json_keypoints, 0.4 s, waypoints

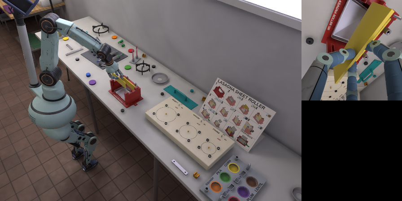R 309 -299 202, 28 -3 -96, 96 -8 28, 24, tips 0 -1 144, 25 15 151, -24 15 151. Base. Camera -470 -1411 1250, 51 51 -69, 70 -71 0
{"arm": {"points": [276.0, -295.4, 317.4, 288.5, -297.4, 196.1, 330.3, -301.2, 208.4], "thumb": [0.0, -1.5, 144.5], "index": [25.2, 15.1, 151.0], "middle": [-24.4, 15.1, 151.4]}, "base": [0.0, 0.0, 0.000]}

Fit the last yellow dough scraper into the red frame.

{"arm": {"points": [271.2, -292.0, 293.1, 287.9, -296.5, 172.7, 326.1, -299.7, 184.8], "thumb": [0.0, 7.2, 138.8], "index": [22.6, 8.5, 149.8], "middle": [-21.3, 8.2, 150.1]}}
